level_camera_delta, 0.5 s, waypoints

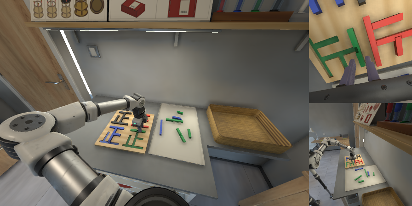R -88 543 429, 0 100 0, 26 0 96, 24. Base. Head 3 38. Camera 599, 0 62 79, 100 0 0

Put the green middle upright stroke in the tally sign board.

R632495487500560500500 B500500500
